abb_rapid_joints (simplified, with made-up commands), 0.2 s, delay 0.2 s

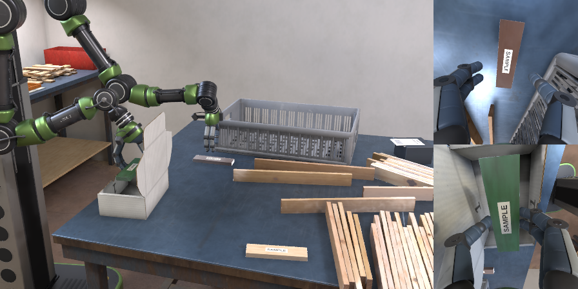R joints -16 -14 128 -14 -75 -160, 416 -151 129, 0 -1 -100, -100 9 0, 42, tips 0 -30 146, 12 29 146, -12 28 146. L joints -6 26 69 -39 -92 -94, 639 226 78, 2 -2 -100, 15 99 -1, 78, tips 0 48 145, 12 -47 147, -12 -47 147. Torso joints 684. Base. Camera 862 -1526 717, -11 93 -34, 99 12 -1
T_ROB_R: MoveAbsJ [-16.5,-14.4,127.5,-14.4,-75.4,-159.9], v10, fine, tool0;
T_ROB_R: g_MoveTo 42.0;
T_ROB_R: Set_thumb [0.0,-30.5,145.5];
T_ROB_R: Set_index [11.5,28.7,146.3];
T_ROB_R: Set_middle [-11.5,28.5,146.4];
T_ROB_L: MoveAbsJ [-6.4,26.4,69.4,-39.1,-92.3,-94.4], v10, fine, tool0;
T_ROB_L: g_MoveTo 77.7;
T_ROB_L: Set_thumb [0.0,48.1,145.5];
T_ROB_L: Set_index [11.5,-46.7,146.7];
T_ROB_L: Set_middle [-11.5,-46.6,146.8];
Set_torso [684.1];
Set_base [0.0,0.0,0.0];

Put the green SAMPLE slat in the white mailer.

T_ROB_R: MoveAbsJ [-16.6,-14.3,127.3,-14.3,-75.2,-159.8], v10, fine, tool0;
T_ROB_R: g_MoveTo 26.9;
T_ROB_R: Set_thumb [0.0,-17.8,142.9];
T_ROB_R: Set_index [11.5,17.3,143.5];
T_ROB_R: Set_middle [-11.5,17.1,143.6];
T_ROB_L: MoveAbsJ [-6.7,27.2,67.6,-39.8,-91.5,-95.5], v40, fine, tool0;
T_ROB_L: g_MoveTo 78.2;
T_ROB_L: Set_thumb [0.0,48.5,145.7];
T_ROB_L: Set_index [11.5,-47.0,146.7];
T_ROB_L: Set_middle [-11.5,-47.4,146.7];
